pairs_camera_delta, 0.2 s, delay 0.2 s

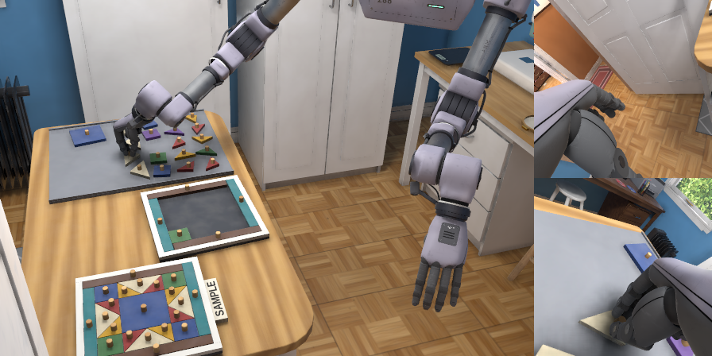R -400 -78 1638, -2 83 56, -84 -31 43, 7, tips 15 35 125, 21 55 126, 5 58 126, -11 40 66, -27 38 59. L 317 205 1115, -1 83 56, 38 -51 77, 96, tips 15 12 123, 26 -105 124, 5 -106 125, -16 -106 122, -40 -102 103. Base. Camera 894, 1 -83 -56

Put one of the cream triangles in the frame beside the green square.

R: position x=+0 y=+0 z=+0 rotation rx=+0.0 ry=+0.0 rz=+0.0 grip=-7 thumb thumb_x=+1 thumb_y=+5 thumb_z=-2 index index_x=+0 index_y=-4 index_z=-1 middle middle_x=+0 middle_y=-1 middle_z=-1 ring ring_x=+0 ring_y=+0 ring_z=-3 little little_x=+0 little_y=+0 little_z=-2 | base forward=+0 left=+0 turn_left=+0.0
